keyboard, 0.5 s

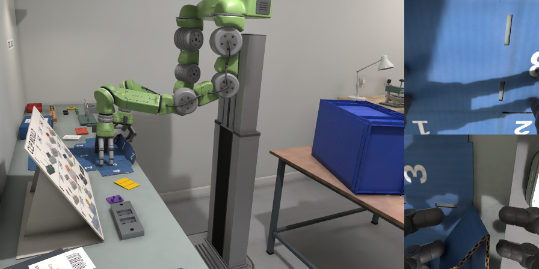R -365 486 1404, -20 98 -10, 87 22 45, 48, tips 18 -32 131, 18 32 131, -18 31 131, -18 -35 133. L -379 489 1224, -8 100 -3, 41 0 -91, 126, tips 19 74 147, 18 -74 147, -18 -74 147, -18 74 147. Base. Camera 505, 2 29 96, 100 -5 0

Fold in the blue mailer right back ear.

R> a7 r39 w15 i1 e3 l4 L> x9
